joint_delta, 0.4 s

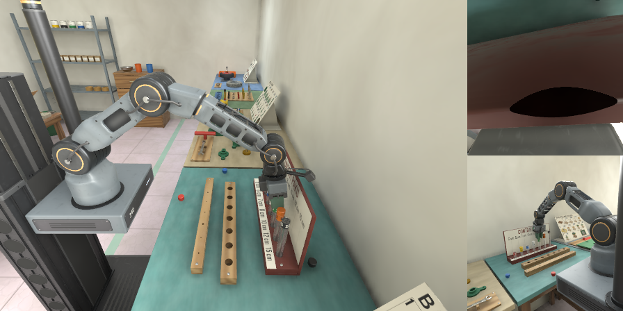R joints 7 48 72 1 50 -7, 654 -66 920, 18 0 -98, -1 -100 0, 23. Torso joints 493. Base. Camera 496 -596 1388, 3 87 -50, 100 -2 2

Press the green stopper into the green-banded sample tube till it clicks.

R500522499500480499477
